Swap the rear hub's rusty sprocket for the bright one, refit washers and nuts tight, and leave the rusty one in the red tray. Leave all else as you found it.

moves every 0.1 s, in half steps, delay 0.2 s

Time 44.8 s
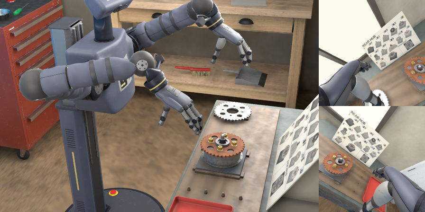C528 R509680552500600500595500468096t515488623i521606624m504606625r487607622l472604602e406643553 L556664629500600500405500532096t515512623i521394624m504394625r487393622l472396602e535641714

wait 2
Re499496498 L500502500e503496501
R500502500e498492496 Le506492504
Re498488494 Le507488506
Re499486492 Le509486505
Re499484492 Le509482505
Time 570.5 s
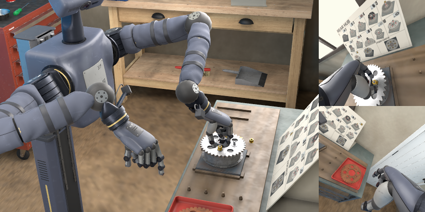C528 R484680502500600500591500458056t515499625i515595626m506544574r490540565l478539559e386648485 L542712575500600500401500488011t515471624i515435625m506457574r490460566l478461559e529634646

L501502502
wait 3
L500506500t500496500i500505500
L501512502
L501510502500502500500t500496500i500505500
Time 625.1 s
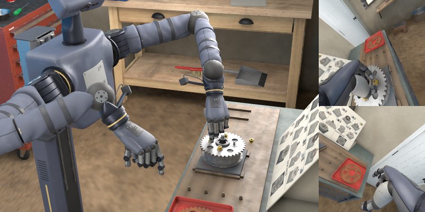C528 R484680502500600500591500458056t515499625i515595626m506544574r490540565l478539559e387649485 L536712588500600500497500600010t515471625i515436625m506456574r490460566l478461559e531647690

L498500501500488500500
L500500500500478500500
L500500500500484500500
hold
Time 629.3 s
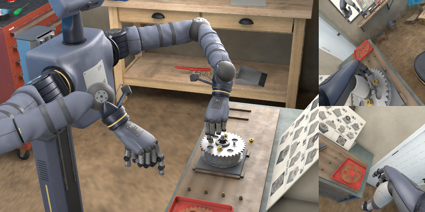C528 R484680502500600500591500458056t515499625i515595626m506544574r490540565l478539559e387649485 L536713588500600500528500596010t515472624i515435625m506458572r490460565l478461559e533652687

L498498501499440498500m500499501
L498498501500440500500m500499501
L500500500501442502500
L500500500500452500500e498478490
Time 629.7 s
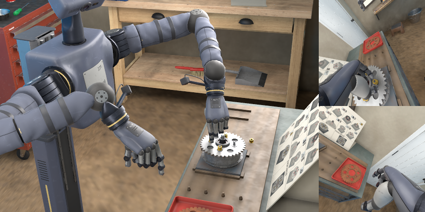C528 R484680502500600500591500458056t515499625i515595626m506544574r490540565l478539559e387649485 L536713588500600500486500599011t515472624i515435625m506457574r490460566l478461559e531642688

L500498500500474500500
hold
L500500500500498500500
hold
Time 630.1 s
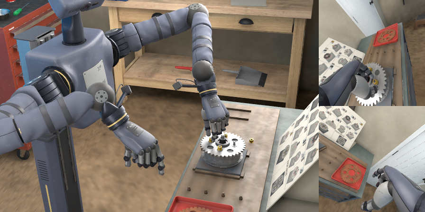C528 R484680502500600500591500458056t515499625i515595626m506544574r490540565l478539559e387649485 L536712588500600500465500594011t515472624i515435625m506457574r490460566l478461559e531639687

hold
L500506500t500496500i501504500
L500512500500502500500
L500510500i501504500
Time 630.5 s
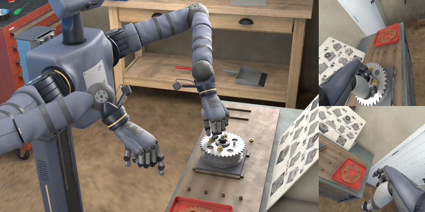C528 R484680502500600500591500458056t515499625i515595626m506544574r490540565l478539559e387649485 L536713588500600500464500593010t515471624i515436625m506457574r490460566l478461559e531639687

Lt500497500i500504500
L500500500500502500500t500497500i500504500
L500500500500504500500t500497500i500504500
L500500500500514500500t500496500i499500500
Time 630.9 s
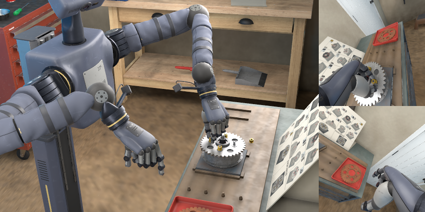C528 R484680502500600500591500458056t515499625i515595626m506544574r490540565l478539559e387649485 L536714588500600500465500594004t515467624i516440625m506457574r490460566l478461559e531640687

L500500500500528500500t500494498i501507497l501500500
L500500500500542500500t502481493i504520492m500500497r500500498l501500498
L500500500498554501500t503471486i506531484r500500497e505538511
L500500500498560501500t503469485i506532483m500500497l501500497
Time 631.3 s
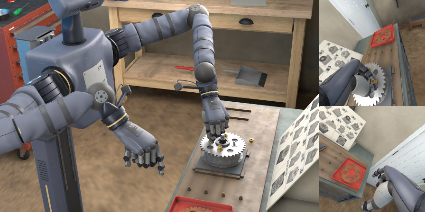C528 R484680502500600500591500458056t515499625i515595626m506544574r490540565l478539559e387649485 L536714588500600501485499599001t516465624i516442625m506456574r490460565l479461559e531641687

L500498500500562500500t504468485i505532483m500500497r500500497
L500498500499554498500m500500497r500500497l501499498
L500498500499540498500m500500497l500500498
L500498500500522500500t505468484m500500497r500500497l500500498
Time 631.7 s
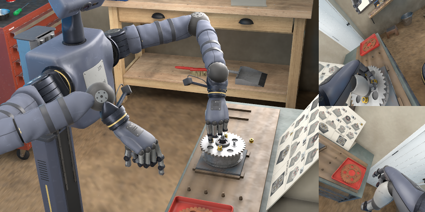C528 R484680502500600500591500458056t515499625i515595626m506544574r490540565l478539559e387649485 L536714588500600500527500596000t515464624i516443625m506456569r490460562l479460556e533651687

hold
Lm500500497r500499497l500499498
hold
Lm500500497l500499498
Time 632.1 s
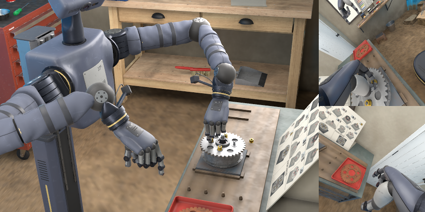C528 R484680502500600500591500458056t515499625i515595626m506544574r490540565l478539559e387649485 L536714588500600500536500593000t515464624i516443625m507456566r490460558l478460553e533653686

hold
Lm500499498r500499499l500499499
L503498501
hold
Lr500499499
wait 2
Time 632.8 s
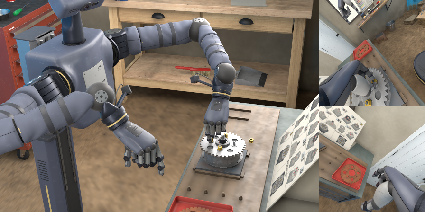C528 R484680502500600500591500458056t515499625i515595626m506544574r490540565l478539559e387649485 L536714588500600500536500593000t516464624i516443625m507455563r490458556l478458551e533653686

L502492499t502482493i503519492
L502486499t500498500i500502500
L502486499t500501500i500499500
L500490500500496500500t500502500i500498500
L499500503500482500500t500504500i500496500
L499502503500466500500t500506500i499494500m500500502r500501502l500500501
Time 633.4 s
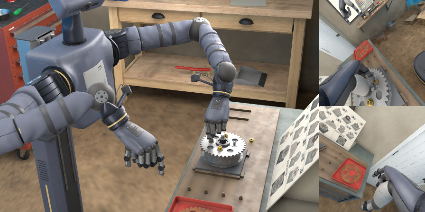C528 R484680502500600500591500458056t515499625i515595626m506544574r490540565l478539559e387649485 L537712587500600500536500593001t516465624i516442625m507455563r490458556l478458551e533652686

L498500501500458500500i499495500m500502504r500501504l501502503e493466514
L498500501500458500500m500501507l501502505
L497500499500466500500m500500504r500501507l500501503
L500500500500478500500m500500502r500501505l500500502
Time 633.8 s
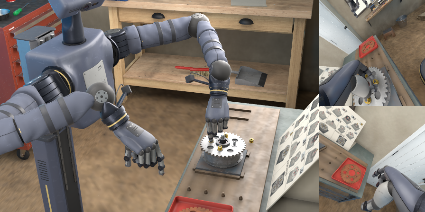C528 R484680502500600500591500458056t515499625i515595626m506544574r490540565l478539559e387649485 L537712588500600500511500599009t515470624i515436625m507456566r490459559l478460553e532646688

L500500500500488500500m500500502r500501505l500500502
L500500500500496500500
Ll500500502
Lm499500502l500500502
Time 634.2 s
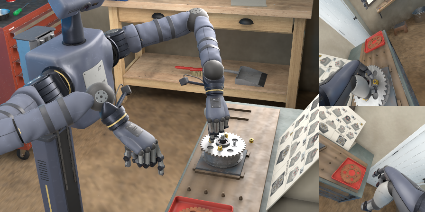C528 R484680502500600500591500458056t515499625i515595626m506544574r490540565l478539559e387649485 L536713588500600500497500600010t515471624i515435626m507457570r490460565l478460557e531644689

Lm499500502
Lm500500502
L500500500500512500500m500500502
L500500500500532500500m500500502
L501500502500546500500l501501501
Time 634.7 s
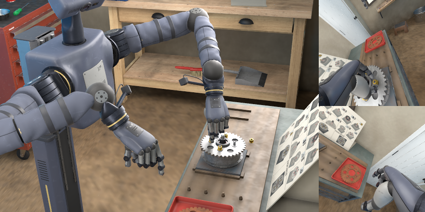C528 R484680502500600500591500458056t515499625i515595626m506544574r490540565l478539559e387649485 L536712587500600500504500600010t515471624i515435626m506457573r490460566l478460559e531644688

L501500502500550500500
L500500500500540500500e505520487
L499498498500520500500
hold
